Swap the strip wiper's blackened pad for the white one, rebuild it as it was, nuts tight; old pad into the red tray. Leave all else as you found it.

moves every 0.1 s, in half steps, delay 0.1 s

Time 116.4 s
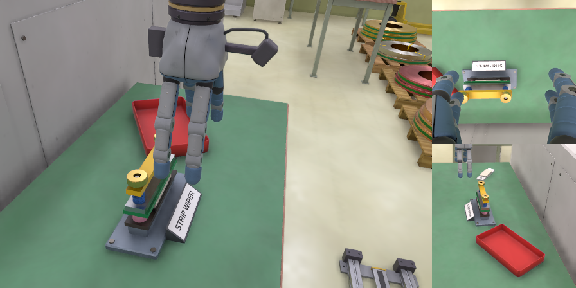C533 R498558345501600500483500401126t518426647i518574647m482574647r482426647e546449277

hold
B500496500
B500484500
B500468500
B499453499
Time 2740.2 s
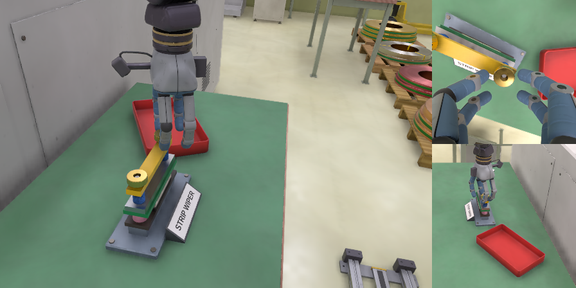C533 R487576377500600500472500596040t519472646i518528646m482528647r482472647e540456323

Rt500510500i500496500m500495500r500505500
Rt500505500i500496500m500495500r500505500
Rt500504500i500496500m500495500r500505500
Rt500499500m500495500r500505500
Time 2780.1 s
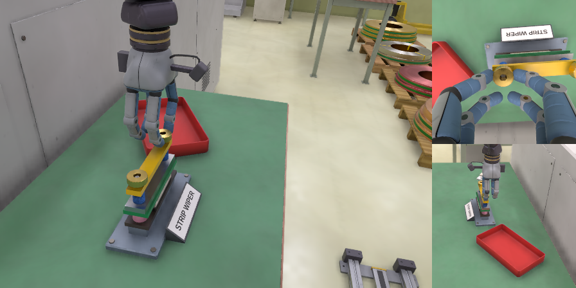C533 R479576376500600500498500400024t519480647i518520646m482510643r482493643e536458324

R500500482502394500500t499512496i502486495m500497499r500503499
R504500485502414500500t499509497i502490497m500502501r500497501
R505500491500444500500t499509497i502490497m500503501
R502500496500474500500t499508498i502492498m500504502r500496502
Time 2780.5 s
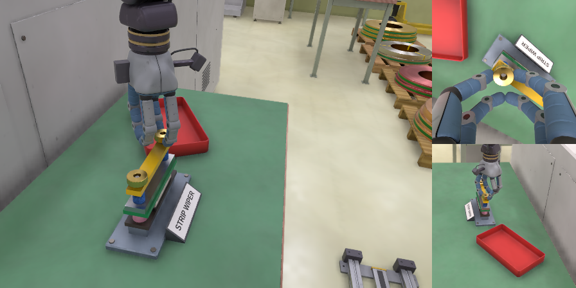C533 R479576373500600501553501415024t519480647i518520646m482509643r482494643e536457322

Rt500507498i502493498m500504502r500496502
Ri502493498r500497501
Ri502493498m500502501
R500500500498502500500t500503499i501497499m500501500
R500500500498508500500t499500500i500499500m500499500r500501500
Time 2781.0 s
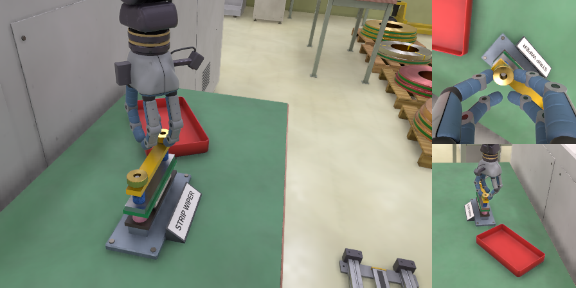C533 R480576373500600501558500418025t519479647i518520647m482513645r482490644e536457322

R498500502500520500500t500499500i500501500m500499499r500501500
R496500504500536500500m500500499r500500499
R497500508500558500500t500499500i500501500m500501500r500499500
R497500512500586500500i500501500m500502500r500498500
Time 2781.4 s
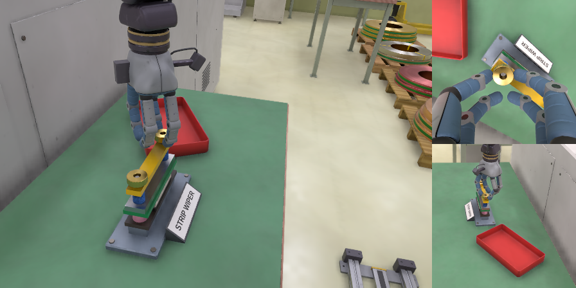C533 R479576374500600500542500409028t519477647i518522647m482512644r482490644e536457323

R500500516500604500500t500495500i500505500m500506501r500494501
R500502518498610500500t500492499i500508500m500512502r500486502
R504500516498612500500t500495499i500506500m500512502r500485502
R506500515498612500500i500503500m500510502r500488502
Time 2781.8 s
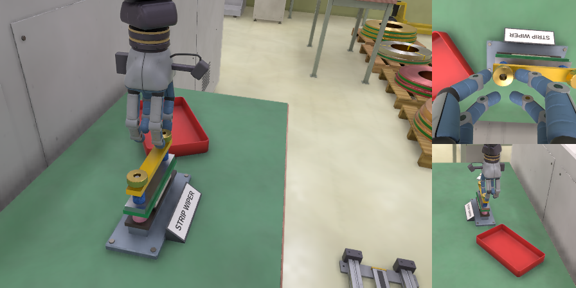C533 R479576377500600500472500404039t519471647i518527647m482520645r482482645e535458325

R512500513500612500500t500501500
R514502513498612498500
R515500508498612498500t500501500r500498500
R515500506498612500500m500501500
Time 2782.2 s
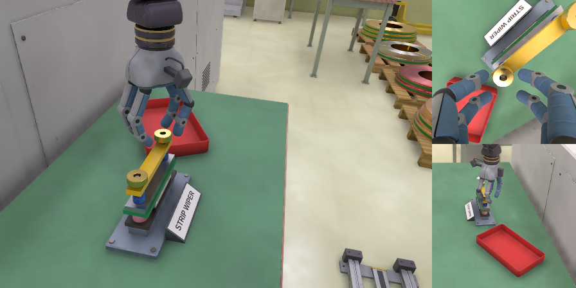C533 R481576379500600500417500444041t519471647i518528647m482527647r482473646e536458325

R516500502500612500500
R518500500500614500500
R516500496500614500500
R515500492500612500500
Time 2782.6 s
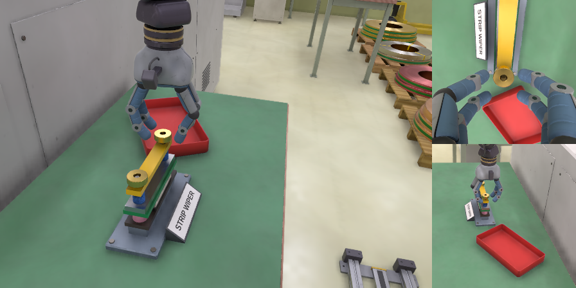C533 R484576380500600500402500519041t519472647i518528647m482528647r482472646e538457325

R513502490498612500500
R511500489498612500500
R509500489498588500500
R503500494500546498500
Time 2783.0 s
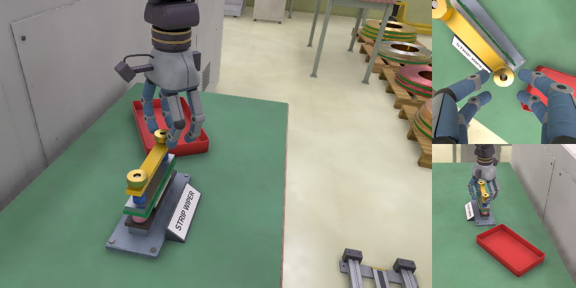C533 R487576378500600500452500588041t519472647i518528647m482528647r482472646e540456324

hold
R500500500500502500500
hold
R500500500
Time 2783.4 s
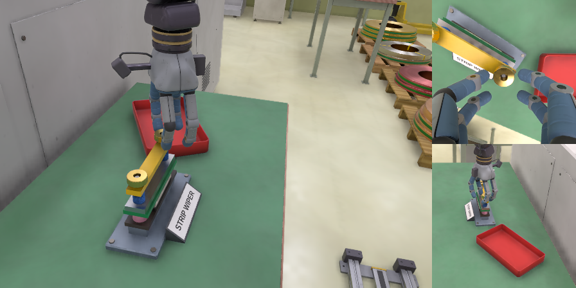C533 R488576377500600500463500593041t519472647i518528647m482528647r482472646e540456324

Rt500503500i500496500m500496500r500503500
Rt500507500i500494500m500495500r500507500
Rt500505500m500495500r500510500
Rt500505500i500494500m500495500r500505500
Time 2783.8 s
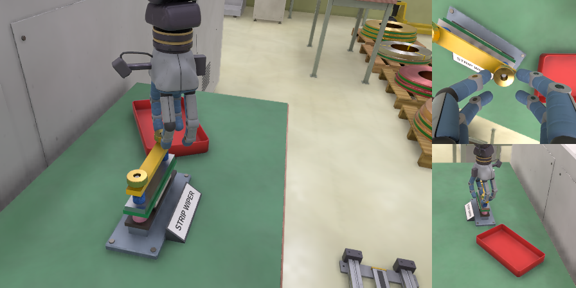C533 R487576378500600500463500593031t519477647i518524647m482524647r482477646e540456324

Rt500505500i500494500m500495500r500505500
Rt500502499i500496499m500496499r500503499
Rt500506498i500490496m500492497r500508497
Rt500509496i500485494m500488495r500513495
